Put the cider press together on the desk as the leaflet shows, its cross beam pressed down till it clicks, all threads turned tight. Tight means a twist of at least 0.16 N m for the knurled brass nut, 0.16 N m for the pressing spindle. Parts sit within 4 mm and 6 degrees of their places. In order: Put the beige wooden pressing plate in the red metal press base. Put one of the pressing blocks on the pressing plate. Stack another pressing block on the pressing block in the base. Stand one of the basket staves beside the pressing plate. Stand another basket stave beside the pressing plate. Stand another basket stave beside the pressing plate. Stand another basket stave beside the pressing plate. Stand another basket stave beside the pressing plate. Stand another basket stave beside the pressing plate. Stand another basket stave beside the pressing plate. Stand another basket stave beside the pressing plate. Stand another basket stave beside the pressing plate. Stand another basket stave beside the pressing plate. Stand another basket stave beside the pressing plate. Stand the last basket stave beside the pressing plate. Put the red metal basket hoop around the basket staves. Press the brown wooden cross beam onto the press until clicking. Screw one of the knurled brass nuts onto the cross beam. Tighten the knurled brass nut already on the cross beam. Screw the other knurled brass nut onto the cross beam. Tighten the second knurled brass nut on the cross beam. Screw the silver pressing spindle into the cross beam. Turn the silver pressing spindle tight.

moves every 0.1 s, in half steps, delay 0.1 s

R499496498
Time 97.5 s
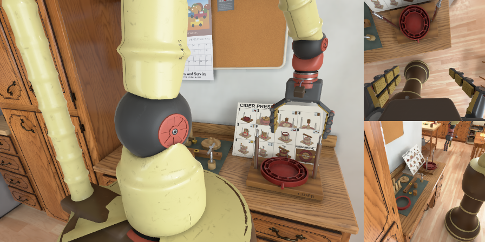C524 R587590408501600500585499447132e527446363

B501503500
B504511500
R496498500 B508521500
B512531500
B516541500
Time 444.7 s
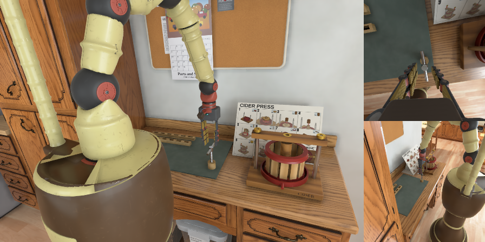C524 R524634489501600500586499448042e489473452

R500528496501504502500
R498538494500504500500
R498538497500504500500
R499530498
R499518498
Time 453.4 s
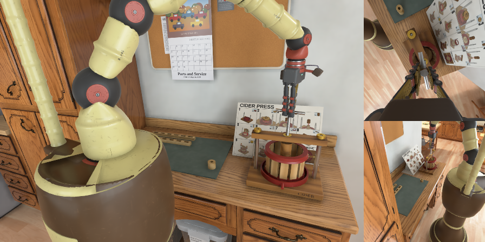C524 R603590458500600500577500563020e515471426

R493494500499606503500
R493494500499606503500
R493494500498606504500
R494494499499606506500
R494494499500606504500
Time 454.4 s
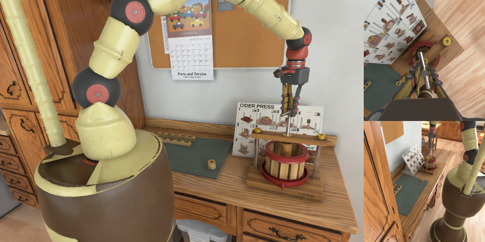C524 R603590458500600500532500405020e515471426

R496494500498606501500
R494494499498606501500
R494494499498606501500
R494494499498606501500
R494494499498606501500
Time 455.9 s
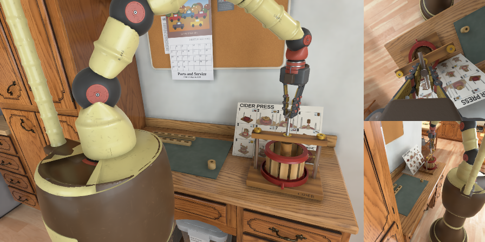C524 R603591458500600501436500577020e515471426

hold
R494496499501500502511
hold
hold
hold
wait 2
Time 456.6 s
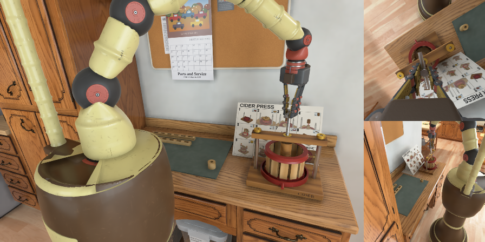C524 R603591458500600501438500578021e515471426

hold
hold
R499494498
R497484499
R494472499
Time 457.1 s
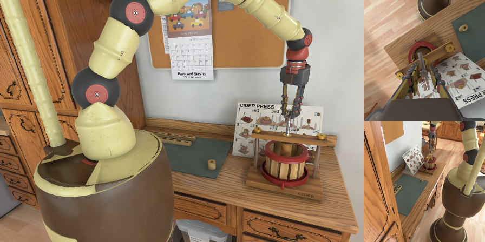C524 R602591458499600501438499578031e516471426

R496460500
R492456503500496500469
R469468518500482500500
R446488535500468500500
R449510542500462500500
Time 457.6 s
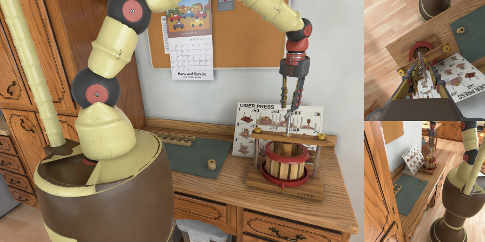C524 R600583460499600501434499575031e512467425

R472522542500460500500
R501532531500460500500
R522530519500460500500
R534516509502462499500
R541502505502462499500
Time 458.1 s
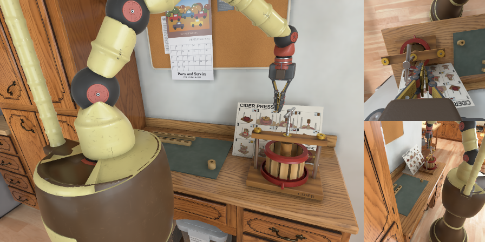C524 R596589469499600500411499546000e512470431

R550494492502460499500
R555496474502460499500
R551498453502460499500
R537498436502460499500
R510498427502460499500
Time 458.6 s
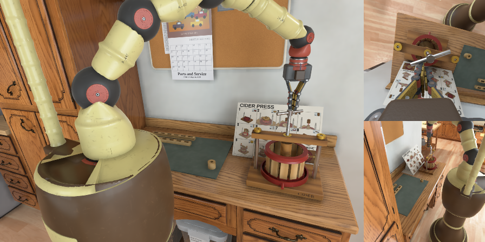C524 R610590465499600500401499512000e520478429

R485496424501462497500
R459494436501462497500
R441494452499460498500
R429496474500460500500
R425498498498460501500
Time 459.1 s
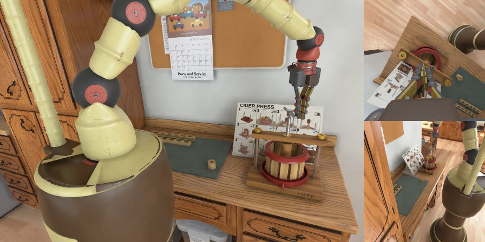C524 R606590448500600501403500475000e516470421

R432498524498460501500
R444496546498460501500
R463498562501462502500
R487498568501462502500
R513498565501460502500
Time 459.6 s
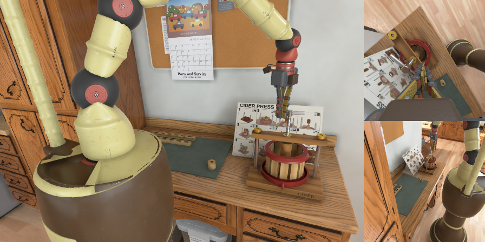C524 R591590455500600500418500442000e508464424

R537496557500460500500
R556498540502460499500
R566498522502460499500
R568498494502460499500
R564498471503460498500
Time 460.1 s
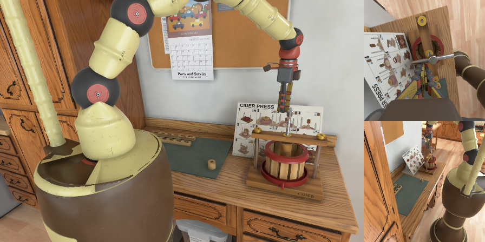C524 R601591468499600500445499417000e516474431

R549496447503462498500
R529496431502462499500
R503496427501460497500
R479498430501460497500
R456496443499460498500
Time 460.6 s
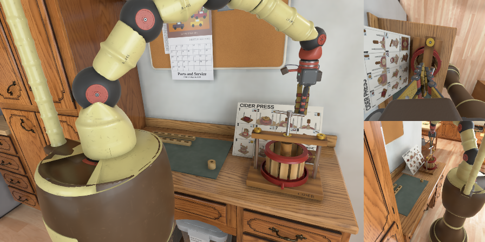C524 R613591457499600501474500403000e522478425

R438496459500460500500
R428496484500460500500
R428496506500462500500
R435496532498462501500
R449498550498460501500
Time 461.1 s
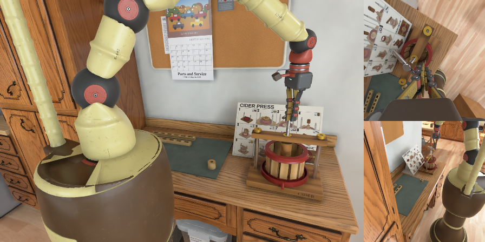C524 R598591447500600501514501401000e512467420

R471498566500460500500
R493498571501462502500
R522498567501470502500
R541498557500480500500
R559498536502490499500
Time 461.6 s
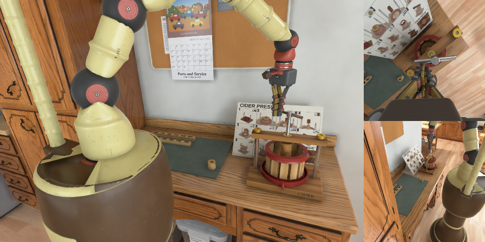C524 R594592463499600500546500411000e511468428

R566498514
R567498486
R560496464
R543496444
R521498432
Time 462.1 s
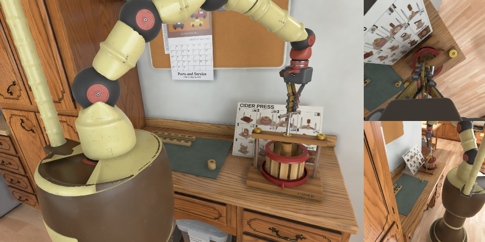C524 R611592465498600500550501414000e521480430

R494496428
R470496431
R449496447
R434496464
R427496490
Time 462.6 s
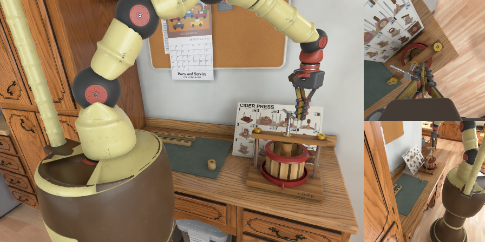C524 R609593448499600501550501414000e519474421

R430496509
R455496512
R482498505
hold
hold
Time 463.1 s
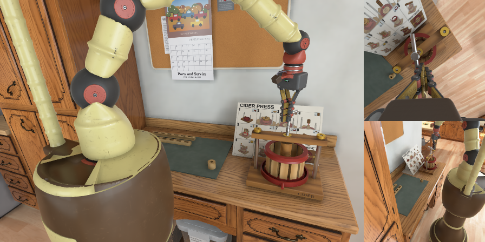C524 R596592448500600500550500414000e512466421

R480496525
R464494552
R472494571
R494496575
R525498565
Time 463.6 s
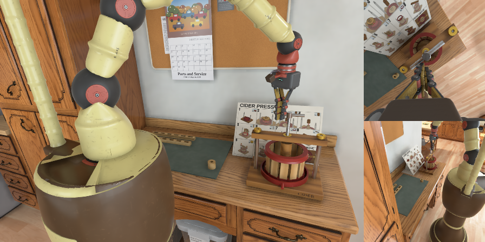C524 R592593457499600500550501414000e510466425

R547500551
R563500528
R569498508
R565496479
R554496458
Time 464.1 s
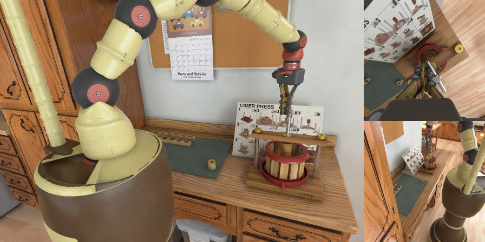C524 R605593468498600500550501414000e518477431

R536496441
R515496431
R490496428
R467496433
R443496451
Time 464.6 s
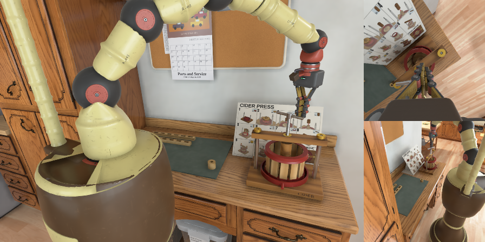C524 R613593453499600501550501414000e522479424

R430496469
R424496496
R428496520
R443496544
R459498558
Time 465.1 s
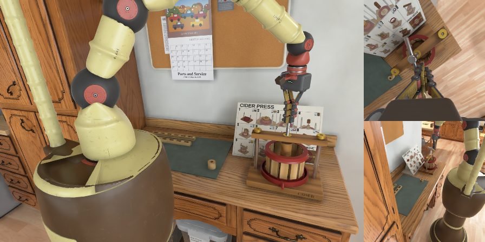C524 R597593448500600501550501414000e512467421

R482500568
R505498571
R532498560
R551496546
R565498523
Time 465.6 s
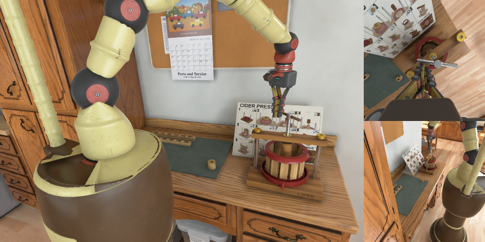C524 R595594465499600500550500414000e512470429

R567498504
R550498492
R524494489
R500480496
R485468503501500497540
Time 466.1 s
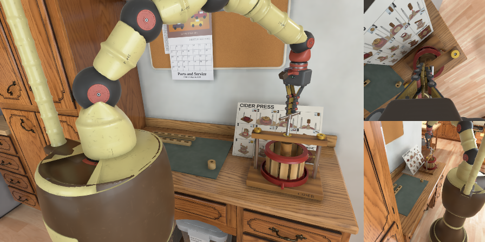C524 R609594467498600500550501414000e521480431

R478460502
R476460492
R478470474
R479482459
R480492458
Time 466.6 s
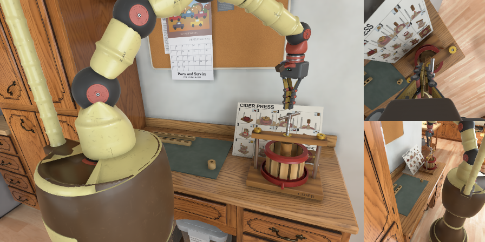C524 R605586465500600501550501413003e516472429

R484494468
R491496482
R494496494
hold
hold
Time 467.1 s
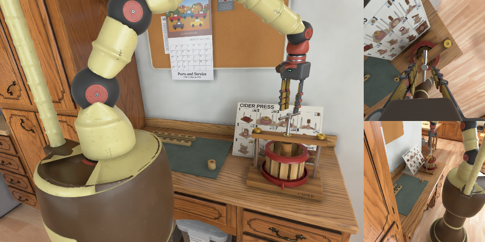C524 R602586458500600501550501413040e514469425

R496508498498504501500
R496522498497508499500
R497534499499510498500
R497536499499510498500
R496528498500510500500
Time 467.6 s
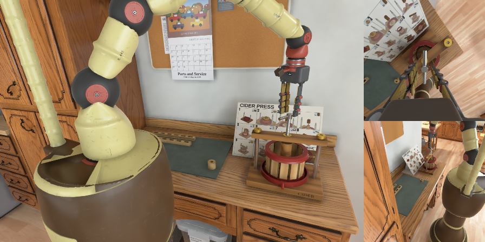C524 R602590458500600500546500411040e515471426

R496516498
hold
hold
hold
hold
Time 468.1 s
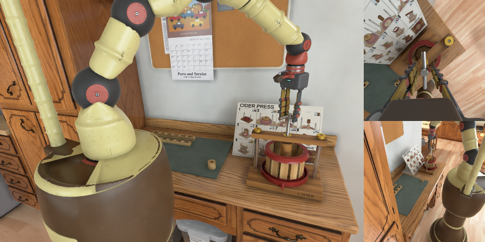C524 R603595458499600500542500409040e517473426

R497496499500502500470
hold
R497496499
hold
hold
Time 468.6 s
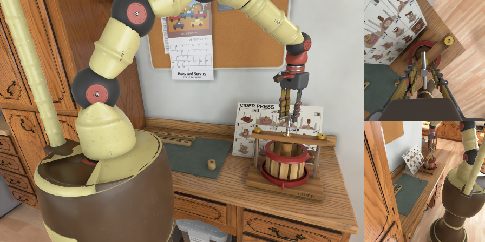C524 R603595458499600500541500409039e517474426

hold
hold
hold
hold
hold
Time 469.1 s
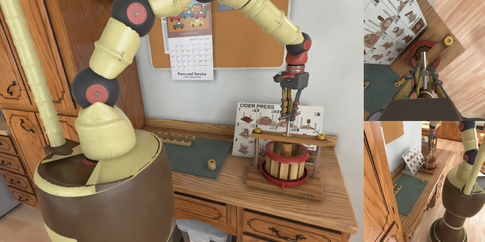C524 R603595458499600500541500409020e517474426

R496496500500502500500
R496496500500518500500
R496496500500536500500
R497496499499546498500
R497496499499548498500
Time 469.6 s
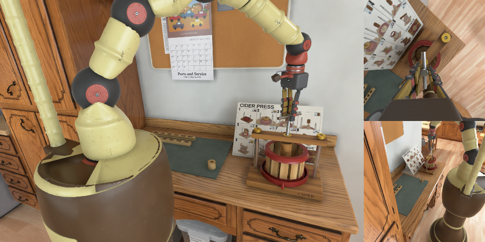C524 R603595458499600500529500404020e517474427

R497496499500548500500
R497496499500546500500
R497496499499546498500
R497496499499546498500
R497496499498548501500
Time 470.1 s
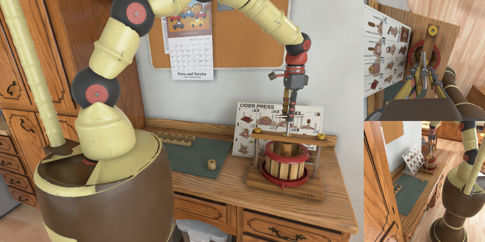C524 R602595458500600500487500401020e517473426

R497496499500496500500
hold
hold
hold
hold
R496496500500510500500
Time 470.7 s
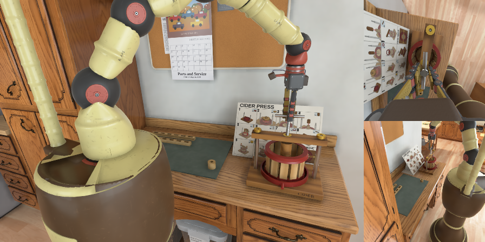C524 R603595458500600500479500402020e517473426

R496496500500520500500
R494496499500526500500
R494496499500526500500
R494496499500524500500
R497496499500522500500
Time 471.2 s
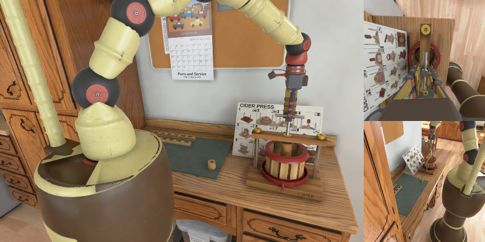C524 R603595458500600500465500406020e516473426

R497496499500516500500
R497496499500512500500
hold
hold
R494496499500504500500
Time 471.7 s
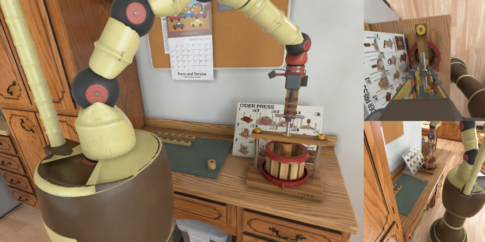C524 R603595458500600500454500411020e516473426

R494496499500506500500
R496496500500506500500
hold
hold
R494496499500504500500
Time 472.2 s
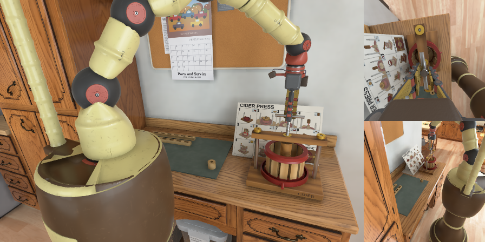C524 R603595458500600501451501413020e516473426

R494496499500508500500
hold
hold
R496496500500502500520
hold
hold
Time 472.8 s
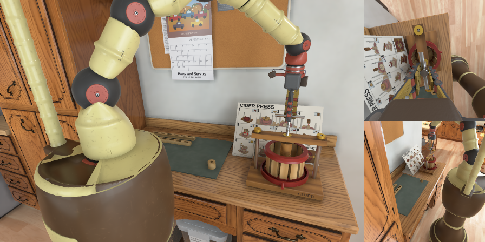C524 R603595458500600500448501415020e516473426

hold
hold
hold
hold
R498496497
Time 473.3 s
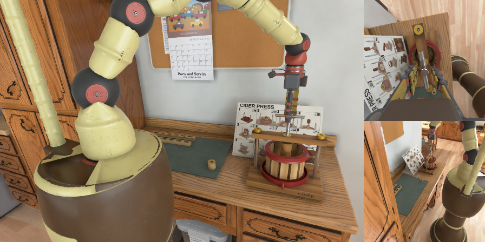C524 R602595459500600500448500415040e516473426

R496492498
R496480498500498500500
R497462499500498500540
R497442499
R494428499
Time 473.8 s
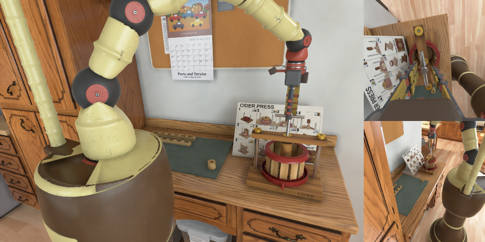C524 R603590458500600500448501414040e515471426

R482426495
R469434489
R443452477
R423466469
R413478465
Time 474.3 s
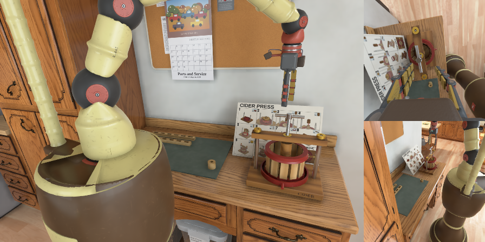C524 R594575455501600501448501414069e506461422

R416486466
R429492472
R447492480
R463494486
R476496492
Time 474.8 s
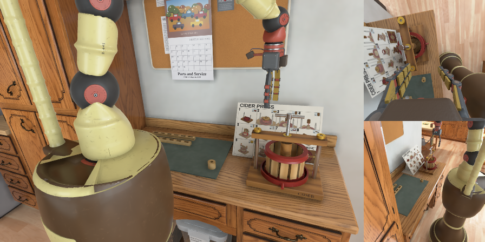C524 R577573448501600501448501414080e492450417

R487496494
hold
hold
hold
hold
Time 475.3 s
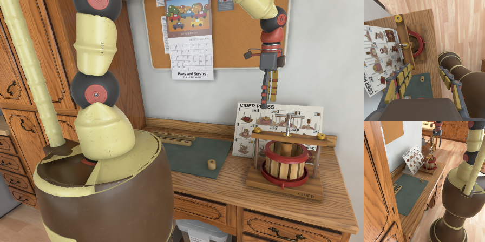C524 R575573447500600500448500414080e490448416

hold
hold
hold
hold
hold
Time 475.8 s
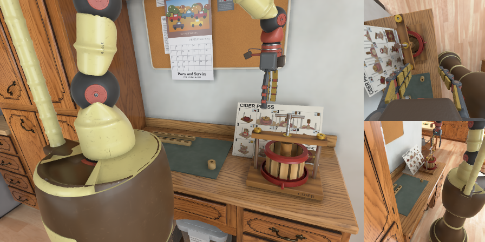C524 R575573447500600500448500414080e490448416

done
